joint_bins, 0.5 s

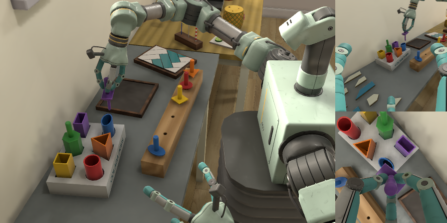R joints 108 46 -93 90 -107 93 -83, 585 -226 235, 28 24 -93, 21 -96 -19, 13, tips 0 -15 146, 13 7 145, -13 8 146. L joints -32 64 57 143 -76 48 -101, 344 261 301, 63 -77 -14, -69 -63 35, 142, tips 0 82 147, 71 -41 147, -71 -41 147. Torso joints 401. Base. Camera 332 760 943, 4 -77 -64, -100 -4 -2

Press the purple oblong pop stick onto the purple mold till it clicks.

119 76 123 32 133 128 93 0 128 128 128 128 128 128 128 128 128 128 128 129 128 128 128 128 255 128 128 128 128 128 128 128 128 128 128 128 128 128
